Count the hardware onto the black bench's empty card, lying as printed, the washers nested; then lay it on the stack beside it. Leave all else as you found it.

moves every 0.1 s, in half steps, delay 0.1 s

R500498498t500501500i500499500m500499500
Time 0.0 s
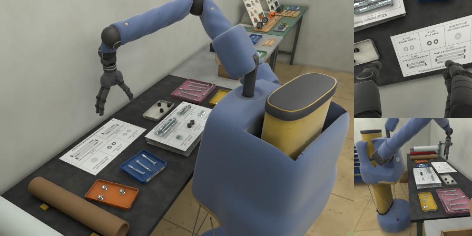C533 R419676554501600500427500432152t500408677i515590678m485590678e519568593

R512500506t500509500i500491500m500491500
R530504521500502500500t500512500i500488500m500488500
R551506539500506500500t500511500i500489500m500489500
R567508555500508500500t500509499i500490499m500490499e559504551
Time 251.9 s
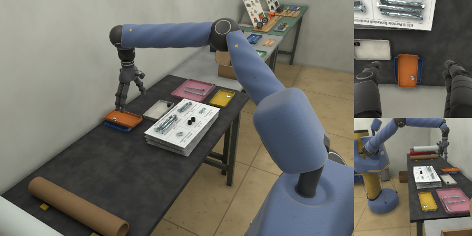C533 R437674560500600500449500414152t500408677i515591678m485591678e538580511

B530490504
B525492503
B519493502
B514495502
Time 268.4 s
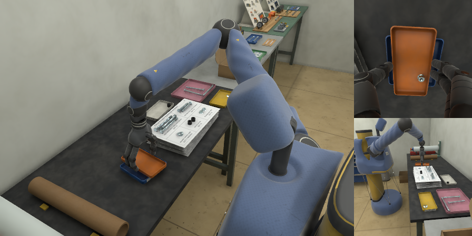C533 R456706486500600500436500423094t500438677i515555678m485555678e545589540

R471478453500490500500
R461490443500484500500
R457498435500482500500e439492467
R457500433500482500500e437492463
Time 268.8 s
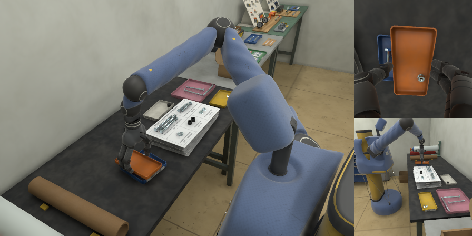C533 R450702478500600500441500419094t500438677i515555678m485555678e537586536

R455500431500480500500e437496463
R455500433500480502500e439500463
R457498435500482502500e443500463
R459498437500482502500e447500463
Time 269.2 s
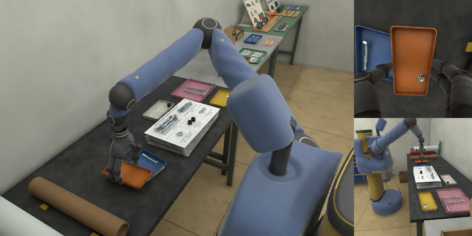C533 R440703462500600500455500411094t500438677i515555678m485555678e520583524

R463504441500484500500e449504465
R467510449500486500500e455508471
R475520462500488502500e462514479
R483526472500492502500
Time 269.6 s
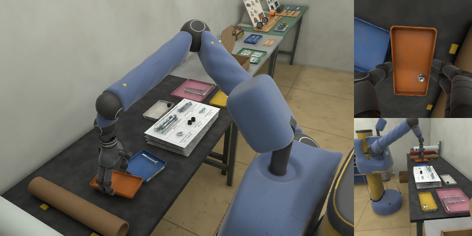C533 R432705451501600501465501406094t500438677i515555678m485555678e510584517

R490528482
R494528488
R498522492
R498514494
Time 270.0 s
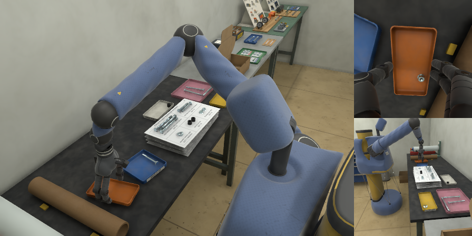C533 R430711448500600500468500405094t500438677i515555678m485555678e506587516

R500506496
hold
hold
Rt500507500i500495500m500495500
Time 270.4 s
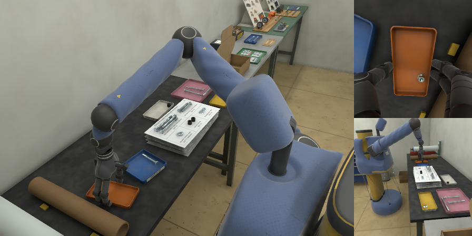C533 R430713448500600500468500405097t500436677i515556678m485556678e505589516

Rt500499500i500499500m500499500
Rt500498500i500502500m500502500
Rt500497500i500503500m500503500
Rt500497500i500504500m500504500
Rt500493500i500510500m500509500
Rt500496500
Rt500498500
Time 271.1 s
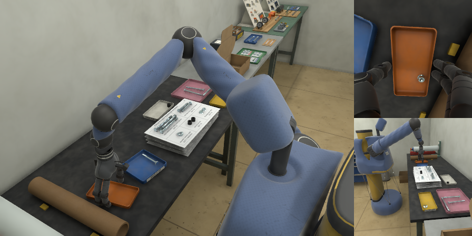C533 R430713448500600500468500405111t500431677i515564678m485564678e505589516

Ri500502500
Rt500501500
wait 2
R500496500
R502490502
R502478502
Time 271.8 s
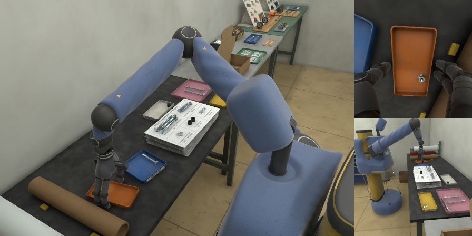C533 R430712448500600500468500405111t500432677i515566678m485566678e506589517

R502464500500498500500
R504444502e524468496
R510424508e536456499
R516414514e544454503
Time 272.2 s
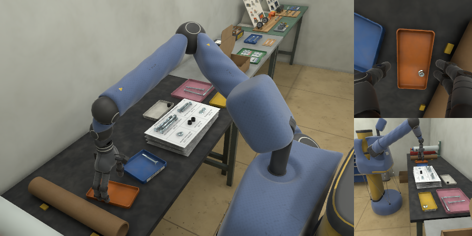C533 R431701450499600500468500405111t500432677i515566678m485566678e511582516

R520418516e546460505
R516440514e534472503
R508470506
hold
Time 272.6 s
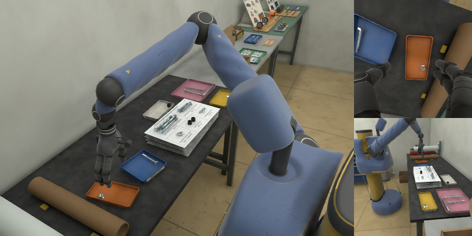C533 R434689453499600500468500405111t500432677i515566678m485566678e519575517

hold
hold
hold
R516476504t500496500i500504500m500504500
